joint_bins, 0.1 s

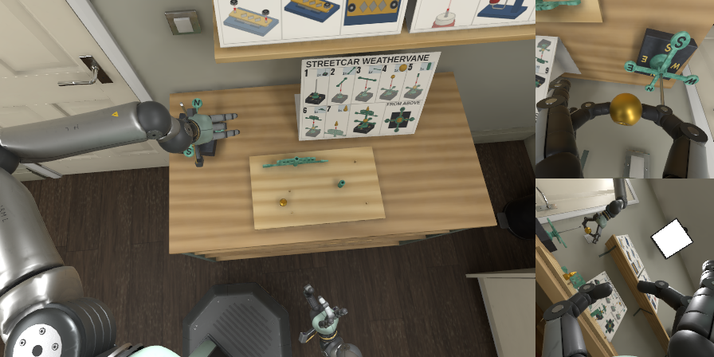R joints 16 14 -59 32 -42 104 -8, 388 -57 949, 36 69 62, -7 -65 76, 32, tips 0 -26 129, 23 102 129, 0 24 131, -23 103 129. L joints 93 80 -106 115 -60 -33 69, 534 480 1104, 48 24 -84, -63 77 -13, 33, tips 0 28 129, 23 -82 144, 0 -23 131, -23 -78 145. Torso joints 926. Base. Camera 335 71 1960, 21 19 -96, 66 -75 -1

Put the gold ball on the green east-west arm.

128 128 128 128 128 128 128 65 128 128 128 128 128 128 128 128 128 128 128 128 143 122 119 115 114 132 147 37 128 128 128 128 128 128 128 128 128 128 128 128 128 128 128 128
